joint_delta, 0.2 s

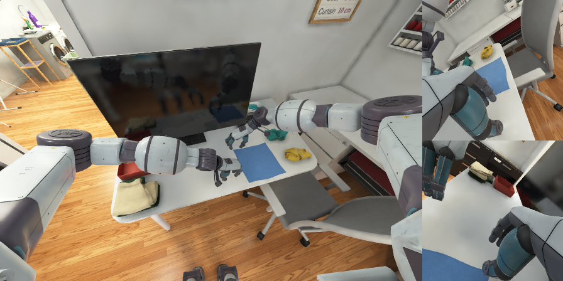R joints 86 45 -113 77 138 -45 -88, 669 -218 375, 1 5 -100, 0 100 5, 44, tips 21 26 154, 30 90 155, 6 90 155. L joints 75 28 -106 112 36 -39 38, 462 -142 382, 3 -5 -100, -38 92 -6, 43, tips 22 -26 153, 30 -90 154, 6 -90 154. Torso joints 570. Base. Head -5 48. Camera 104 -7 1073, 67 -6 -74, -9 -100 0

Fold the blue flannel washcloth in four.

R485477508447505457456501t500500500i500500500m500499499 L509436482436537534466501t500500500i500500500m500500500 B500500500
